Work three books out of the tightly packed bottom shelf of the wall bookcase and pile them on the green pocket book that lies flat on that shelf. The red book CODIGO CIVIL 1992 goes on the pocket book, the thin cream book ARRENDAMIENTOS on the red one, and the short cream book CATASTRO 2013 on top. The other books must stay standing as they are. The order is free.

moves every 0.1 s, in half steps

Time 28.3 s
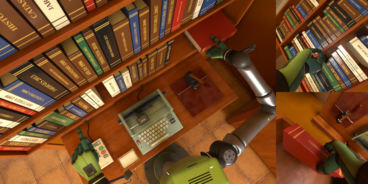C572 R587725394446497584506600508047t515517624i521579625m504578625r487577622l472577609e660746301 L436679255456559568532581451000t533422595i529390622m505460564r490462559l478463555e417725165

Rt500492500i500506500m500506500r500507500l500510500
Rt500495500i500503500m500504500
hold
R502500495
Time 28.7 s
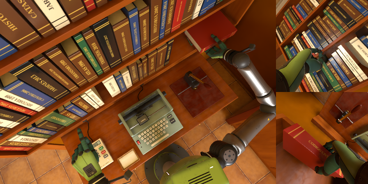C572 R587725394446497584506600508058t515510624i521584625m504583625r487583622l472586609e660746301 L436679255456559568532581451000t533422595i529390622m505460564r490462559l478463555e417725165

R514504477
R526504459
R532498450498504501500
R522490454497508503500
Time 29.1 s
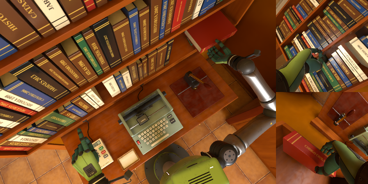C572 R593725385448497585506600507058t515510624i521583625m504583625r487583622l472586609e664748295 L437679255456559568532581451000t533422595i529390622m505460564r490462559l478463555e417725165

R500474468494516507500
R480460482492524507500
R469456493492526507500
R470466506492522507500
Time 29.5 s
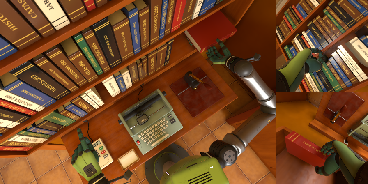C572 R590717382463500593501600501059t515510624i521583625m504584625r487583622l472586609e660745300 L436679255456559568532581451000t533422595i529390622m505460564r490462559l478463555e417725165

R471480525
R467494541
R470500547
R473500546502502499500
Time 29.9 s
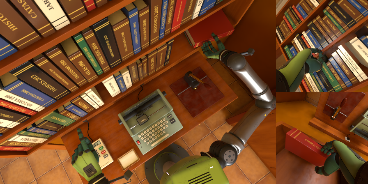C572 R583716390465501594500600499059t515510624i521584625m504584625r487583622l472586609e653741308 L436679254456559568532581451000t533422595i529390622m505460564r490462559l478463555e417725165

R481500538
R487500527
R495500515
hold
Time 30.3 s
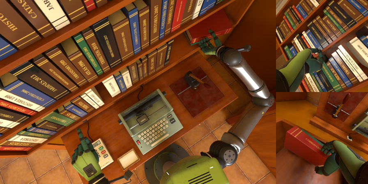C572 R581716394466500594500600500059t515510624i521584625m504583625r487583622l472586609e649740311 L436679254456559568532581451000t533422595i529390622m505460564r490462559l478463555e417725165

hold
R515498463499498507500t500505500i500496500m500497500r500497500l500498500 L510510535503500501500
R527496424496496512500t500506500i500495500m500495500r500495500l500496500 L519522568505500502500
R520496412495494515500i500495500m500495500r500495500l500496500 L526526578506500504500
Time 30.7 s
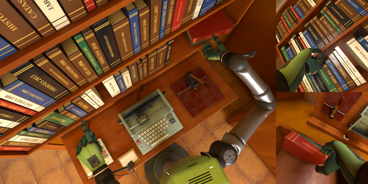C572 R585715384464500593494600498050t515515624i521580625m504580625r487580622l473583609e654742307 L439682264455557569531582453000t533422595i529390622m505460564r490462559l478463555e416725170

R494496416494494518500t500504500i500498500m500499500l500496500 L520526576506500504500
R460496423493494520500t500510499i500495500m500498500 L509522574505500502500
R436498433494492522500t500501500i500499500m500499500 L496514569503500503500
R420498436493492525500t500505500i500496500m500496500e490488508 L480508562e500502530
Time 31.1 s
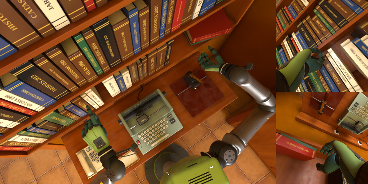C572 R575714368460498592479597493042t515520624i521576625m504578625r487578622l473580609e657743304 L440686280454554571529584455000t533422595i529390622m505460564r490462559l478463555e415724182

R414498438491492525500t500495500i500501500m500499500 L472504553e500502522
R411496437493490525500t500496500 L481500532
R414500438493490525500m500501500 L494500511
R416500437493492525500
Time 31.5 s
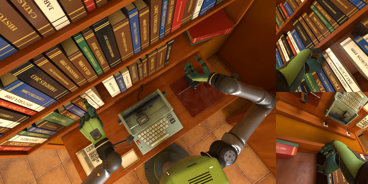C572 R555714354456495589461591486045t515517624i521577625m504577625r487578622l473580609e652739308 L437686286454553571529585455000t533422595i529390622m505460564r490462559l478463555e415724186

R415498440493492525500 L499500498
R412500439493490525500e463478526
R415500440492490523500
R414498438493492525500
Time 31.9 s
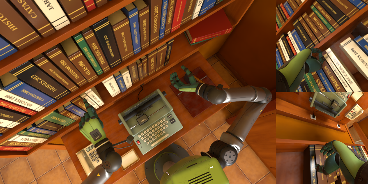C572 R536713341452491587446581478046t515516624i521577625m504577625r487578622l473580609e644735314 L437686285454553571529585455000t533422595i529390622m505460564r490462559l478463555e415724186

R415500440493492525500
R415500440493492525500
R415498440493492525500e434478529
R415498440493490525500e427476528
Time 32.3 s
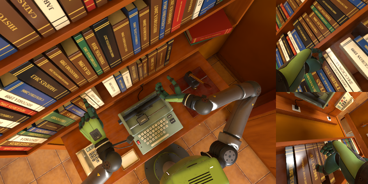C572 R517713327449487585433568471046t515516624i521577625m504577625r487578622l473580609e630730322 L436686285454553571529585455000t533422595i529390622m505460564r490462559l478463555e415724185

R415500440493490525500
R415500440493492525500
R414500438495492524500
R415500440494492522500
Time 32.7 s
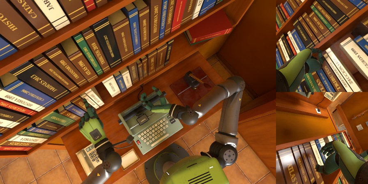C572 R498712314447481583424553463046t515516624i521577625m504577625r487578622l473580609e610727328 L436686285454553571529585455000t533422595i529390622m505460564r490462559l478463555e415724185

R414500438493492525500
R412500439493492525500e392500505
R414500438495492524500
R417498439495492524500
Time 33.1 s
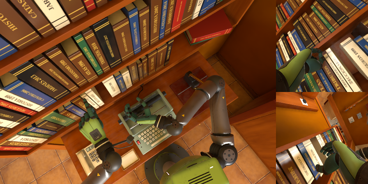C572 R479712300447476581418536456046t515516624i521577625m504577625r487578622l473580609e585727329 L436686285454553571529585455000t533422595i529390622m505460564r490462559l478463555e415724185

R413500441493490525500
R411500446495490524500
R414498453495492524500e408522477
R414496464494494522500
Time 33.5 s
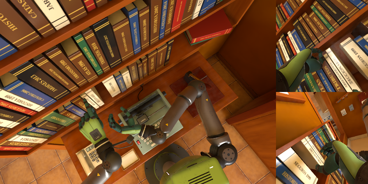C572 R460711289447471580415518450046t515516624i521577625m504577625r487578622l473580609e563732325 L436686285454553571529585455000t533422595i529390622m505460564r490462559l478463555e415724185

R415494477495494519500
R414494485497492519500
R421494491498494516500
R453496496499496509500
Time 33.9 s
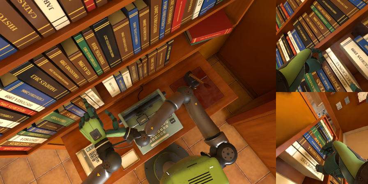C572 R442710286448467579416506447046t515516624i521577625m504577625r487578622l473580609e548738319 L436686285454553571529585455000t533422595i529390622m505460564r490462559l478463555e415724185

hold
hold
R501500502500500500500
L497500503
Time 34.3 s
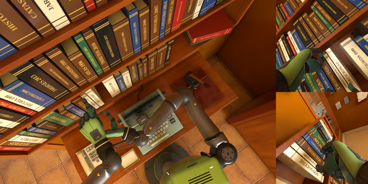C572 R441710286448467578416505446046t515516624i521577625m504577625r487578622l473580609e546739318 L436686285454553571529585455000t533422595i529390622m505460564r490462559l478463555e415724185

R502500499 L483502522
L469502541
R501502497 L463504547
L469506545
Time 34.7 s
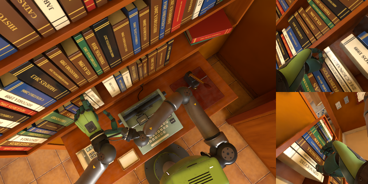C572 R442710286448467578416505446046t515516624i521577625m504577625r487578622l473580609e546739318 L430687294454553571529584455000t533422595i529390622m505460564r490462559l478463555e415726189

L483514527
L493522509
L498528501e495510489
L500532500i500501500e497510486
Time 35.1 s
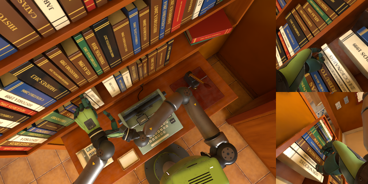C572 R442710285448467578416505446046t515516624i521577625m504577625r487578622l473580609e546739318 L429691296454552571528585456000t533422595i530382618m505460564r490462559l478463555e415728190

L500526500i499507502
L502514499497500497500i499512505
L506506493494500496500i499514507
L511502485492500497500i499516508
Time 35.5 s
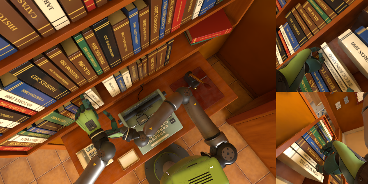C572 R442710286448467578416505446046t515516624i521577625m504577625r487578622l473580609e546739318 L430692295454554571530584455000t533422595i530377615m505460564r490462559l478463555e414728189

L516500476490500496500i499517508
L521496468489502494500i498521508
L524496464486502493500i499518507
R499496503 L525498460484500492500i499519507
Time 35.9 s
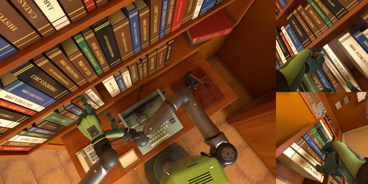C572 R442710285448467578416505446046t515516624i521577625m504577625r487578622l473580609e546739318 L434690287457560567533580449000t533422595i530382618m505460564r490462559l478463555e415725187

R491482515 L527500461484500492500
R482466529 L525502462486500493500i498518506
R478460535 L519504468486500493500i498519506e506480489
R478462535 L514506477487500495500i498519506
